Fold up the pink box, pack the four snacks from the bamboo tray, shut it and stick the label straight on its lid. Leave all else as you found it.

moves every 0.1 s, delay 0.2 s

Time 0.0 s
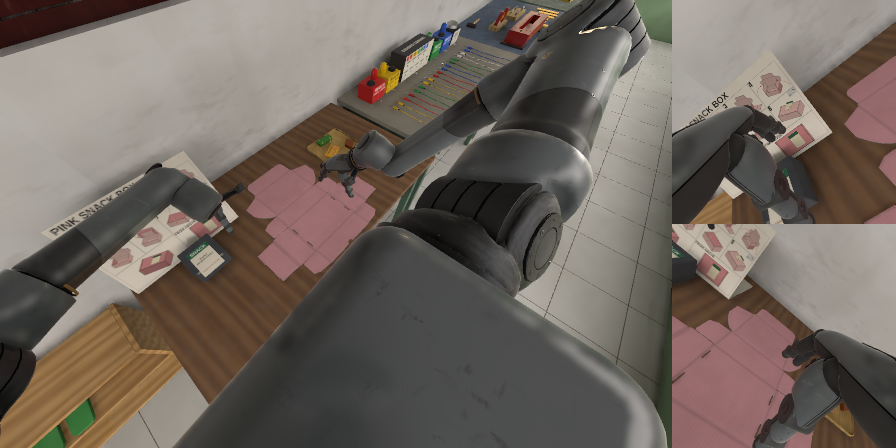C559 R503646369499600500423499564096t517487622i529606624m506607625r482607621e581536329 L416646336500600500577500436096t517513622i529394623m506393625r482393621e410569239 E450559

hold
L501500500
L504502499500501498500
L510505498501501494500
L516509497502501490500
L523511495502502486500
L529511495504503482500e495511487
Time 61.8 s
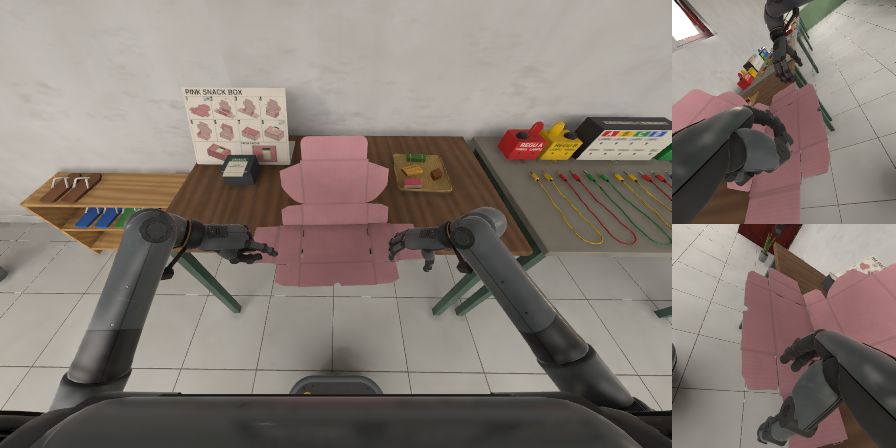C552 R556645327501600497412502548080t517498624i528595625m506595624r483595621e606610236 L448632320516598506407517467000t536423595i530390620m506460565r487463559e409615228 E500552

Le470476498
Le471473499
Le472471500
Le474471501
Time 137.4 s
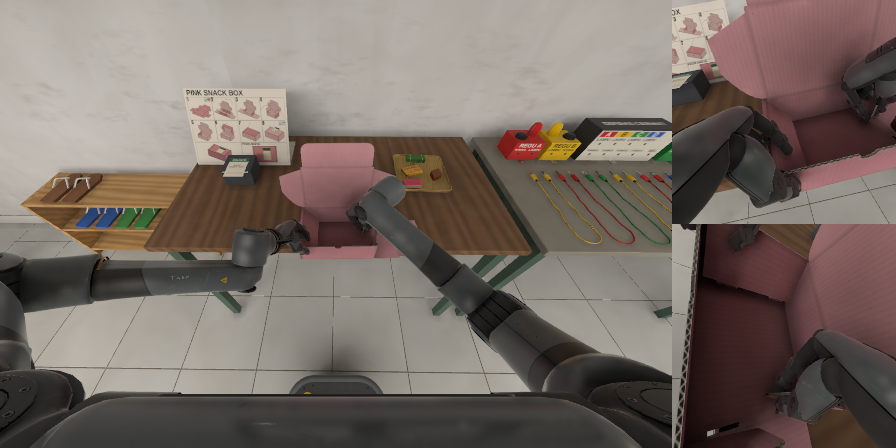C551 R525655365523597499425518564000t509533623i523543622m506545564r486543555e579611276 L481647342545589505514498401017t517477623i525433624m506456572r487459564e389571274 E500552

Lt500494499i499506499m500500497r500500497
L500509500t500494499m500500497r500500497
Lt500494499i499505499m500500497
Lt500495499m500500497r500499498
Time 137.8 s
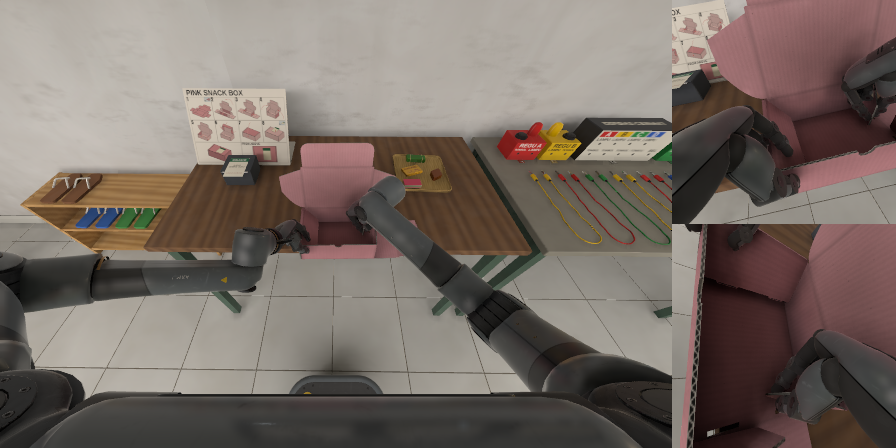C551 R525655365523597499425518564000t509533623i523543622m506545564r486543555e579611276 L481647342545589505514498401013t517474623i525436624m506454570r487459560e389571274 E500552

Lt500496500i500503500
Lt500498500i500501500r500499500
L500509500498500502500t500499500i500499500m500502499r500500502
L500510500498500507500m500503500r500501503
L500511500498500511500t499500500i500499500m500502501r500501504
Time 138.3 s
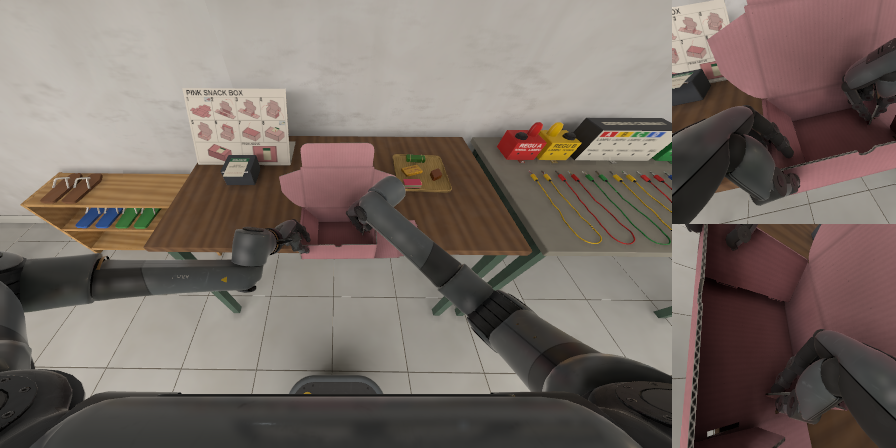C551 R525655365523597499425518564000t509533623i523543622m506545564r486543555e579611276 L480647342545589505514498401013t517474623i525437624m506453569r487458558e390571274 E500552

L499511500497500513500m500502501
L499511500497500513500m500501502r500500503
L498511501497500513500i500499501
L497511501497500513500m500500501
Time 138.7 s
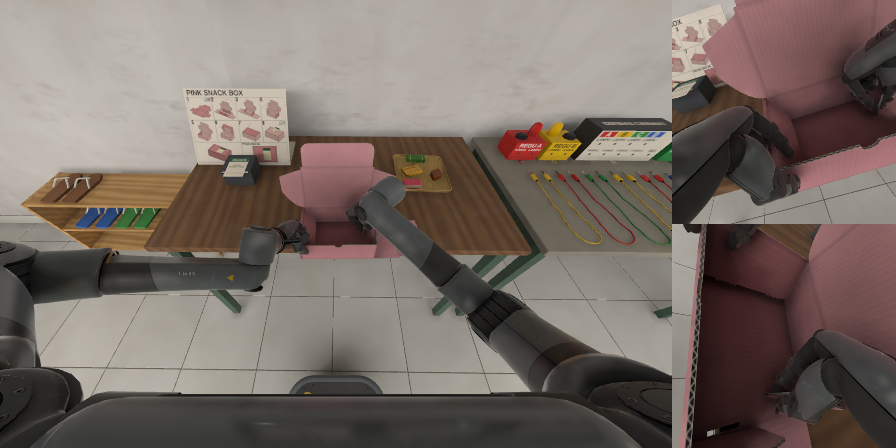C551 R525656365523597499425518564000t509533623i523543622m506545564r486543555e579611276 L480647342531595504515500401013t517475623i525436624m506456571r487459562e393570279 E500552

L497512501498500513500m500500501r500500501e511499514
L496512501498500513500t500499500
L496512502497500513500
L495512502497500513500t500499500m500500502
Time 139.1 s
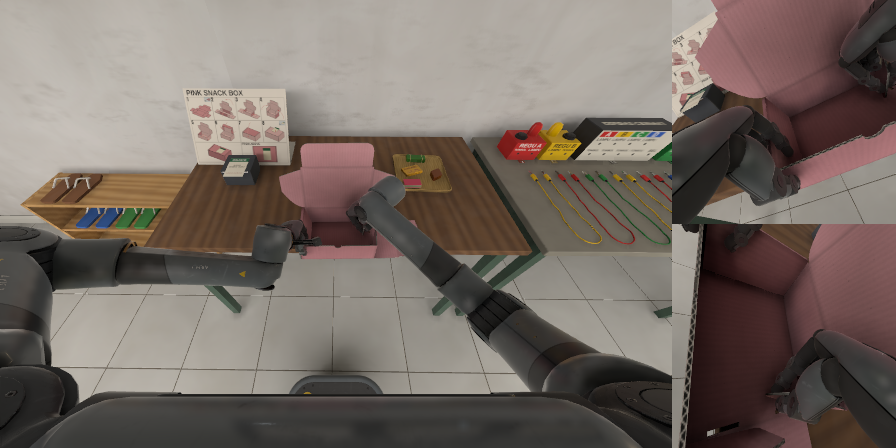C551 R525655365523597499425519564000t509533623i523543622m506545564r486543555e579611277 L479648342515599504514502401013t517476624i525436625m506456572r487459564e396570284 E500552

L494512501497500513500r500501501
L493512501497500513500i500499500
L491513502497499514500
L490513502497499512500
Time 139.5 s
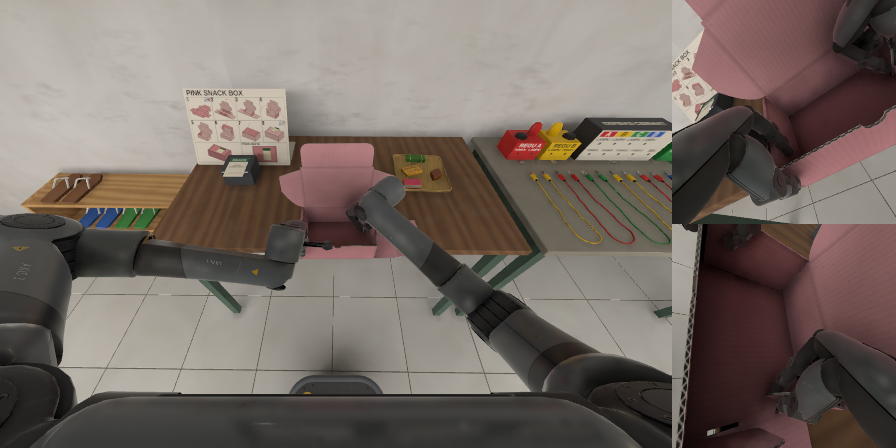C551 R524655365523597499425519564000t509533623i523543622m506545564r486543555e579611277 L478649341496600504513505401014t517476624i525435625m506456572r487460565e402570290 E500552

L490512502497499508500
R503518498
hold
L490512502497498503500
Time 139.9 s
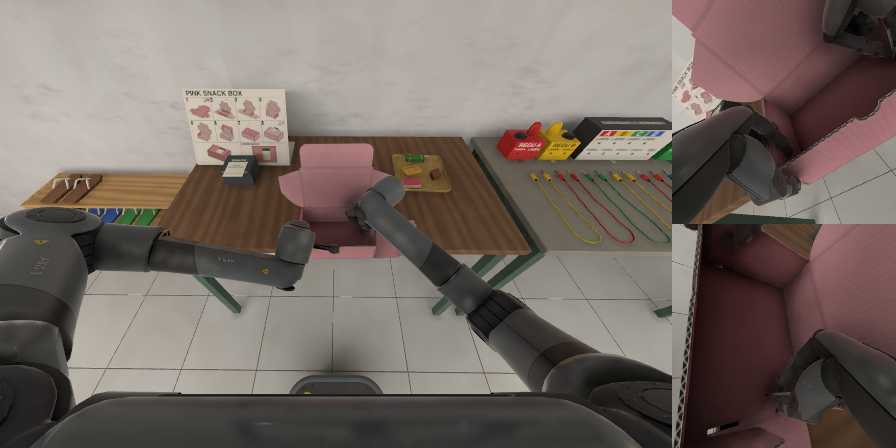C551 R524655365523597499425519564000t509533623i523543622m506545564r486543555e578611277 L477649341485599504512506401015t517476624i525435625m506456573r487460565e404571292 E500552

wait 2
L490514502497498504500
L490516502497498506500
L490518501497498509500
R503518498496502501500 L490519501497499510500
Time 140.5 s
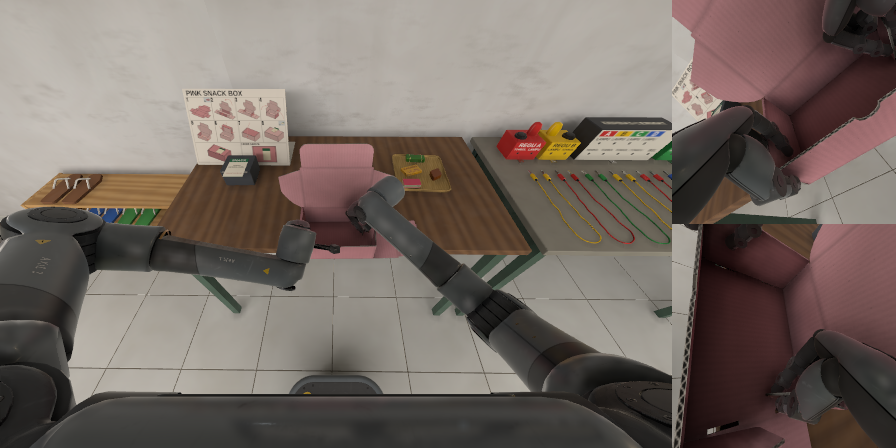C551 R524655365523597499425519564000t509532623i523542622m506545564r486543555e578611277 L477649342485599504512506401015t517476624i525435625m506456573r487460565e404571292 E500552

L490519501496499510500
L490520501495498511500
L490520501495498512500
L490520501495498512500
